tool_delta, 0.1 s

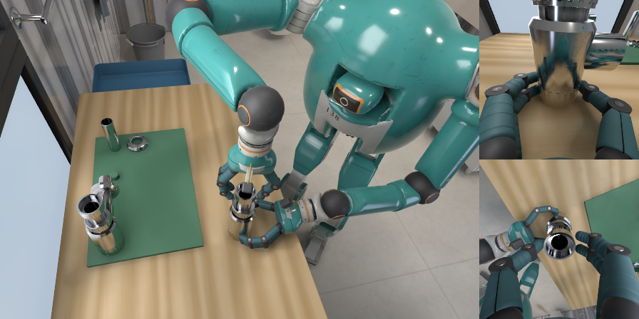R 56 565 373, -1 100 -1, -99 -1 10, 49, tips 0 -33 145, 12 33 146, -12 33 146. L 64 723 376, -95 27 -15, -16 1 99, 54, tips 0 36 145, 12 -36 146, -12 -35 146. Base. Camera 1508, 6 77 63, 100 -7 0

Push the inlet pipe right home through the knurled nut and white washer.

R500501489500500500501t500499500i500501500m500500500 L500500500500500500485t500462486i500531491m500531491 B500500500
